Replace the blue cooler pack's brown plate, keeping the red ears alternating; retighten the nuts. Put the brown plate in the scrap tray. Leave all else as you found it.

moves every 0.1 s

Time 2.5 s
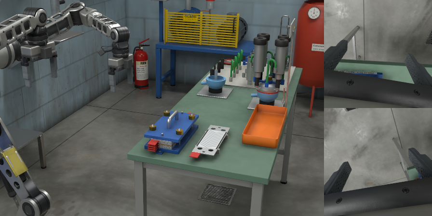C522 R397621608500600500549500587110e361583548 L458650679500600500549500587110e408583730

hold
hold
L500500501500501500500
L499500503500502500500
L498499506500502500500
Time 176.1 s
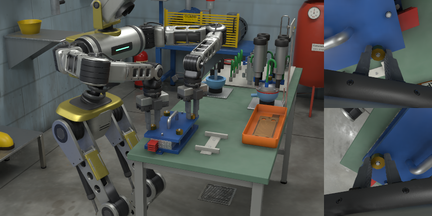C522 R491671623500600500591500541024e450599566 L528671649500600500588500548024e556603714

R500500500500559500500 L500500500500559500500e500497501
R500500500500559500500e501499502 L500500500500559500500
R500500500500559501500 L500500500500559500500
R500500500500559500500 L500500500500559500500
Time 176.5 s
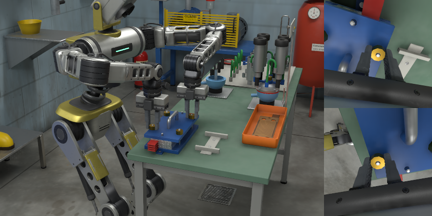C522 R491671623500600500588500453024e450599566 L528671649500600500592500460024e556603714

R500500500499559500500 L500500500500558500500
R500500500500559501500 L500500500500558500500e500498500
R500500500500558500500 L500500500501559500500
R500500500500558500500e500499500 L500500500501559500500
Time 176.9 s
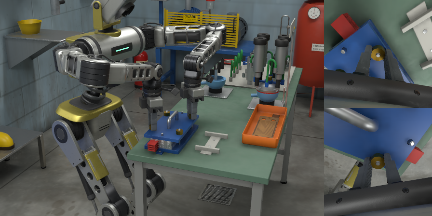C522 R490671623500600500519500402024e450600565 L528671649500600500527500404024e556603714

R500500500500559500500 L500500500500559500500
R500500500500559500500 L500500500500559500500e500499500
R500500500500559500500 L501500500500558500500
R500500500500559500500 L500500500500558500500
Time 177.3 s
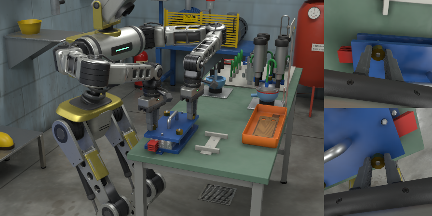C522 R490671623500600500435500424024e450600565 L528671649500600500441500419024e556603714

R500500499500559501500e501499501 L500500500500559500500e499498498
R500500499500559501500 L500500500500559500500
R500500499499559500500 L500500499500559500500
R500500499499554500500 L500500499500555500500
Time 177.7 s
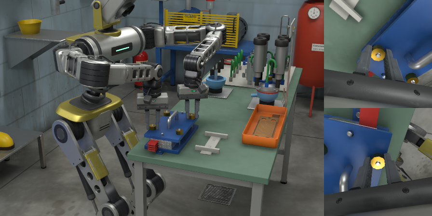C522 R491671623500600500400500503024e450601565 L528671649500600500400500495024e556603714

R500500499500533501500 L500500499500534500500e500496500
R500500499500512501500e501496501
hold
hold
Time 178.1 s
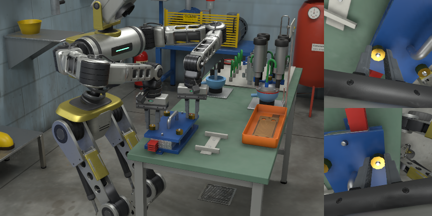C522 R491671623500600500403500523024e450600565 L528671649500600500401500514024e556602714

R500500499500474500510 L500500499500475500510
R500500499500450500509 L500500499500450500509
R500500500500442500500 L500500499500442500500
R500500501500441500500 L500500501500441500500
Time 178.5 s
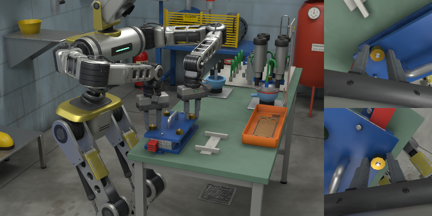C522 R491671623500600500411500454033e449601565 L528671649500600500415500447033e556603714

R500500500500441500500e502497501 L500500501500441500500e499499500
R500500500500441500500 L500500500500441500500
R500500500500441500500 L500500500500441500500
R499500500500441500500 L500501500501442500500e500499499
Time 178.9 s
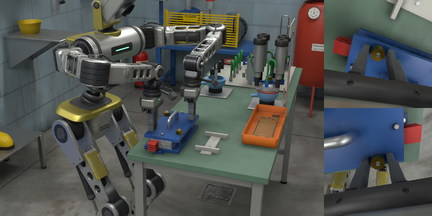C522 R491671623500600500481500402033e450600566 L528671649500600500489500401033e556603715

R500500500500441500500e500497500 L500500500500442500500
R500500500500442500500 L500500500500441500500
R500500500500442500500 L500500500500441500500
R500501500501441500500 L500500500500441500500
